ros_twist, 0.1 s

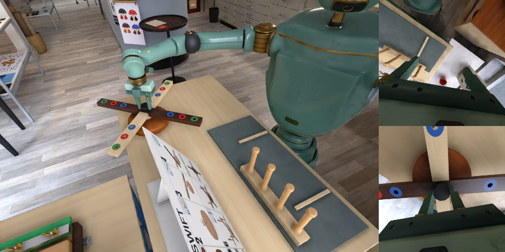R 599 -475 98, 0 0 -100, -57 82 0, 36. L 421 326 278, 0 0 -100, 0 100 0, 110. Base. Camera 918 186 625, -47 -55 -69, -72 69 -5

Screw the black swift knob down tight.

right_twist: {linear: {x: 0.000, y: 0.000, z: 0.000}, angular: {x: 0.00, y: 0.00, z: 0.00}}
right_gripper: {position: 0.050}
left_twist: {linear: {x: 0.000, y: 0.000, z: 0.000}, angular: {x: 0.00, y: 0.00, z: 0.00}}
left_gripper: {position: 0.110}
cmd_vel: {linear: {x: 0.000, y: 0.000}, angular: {z: 0.00}}
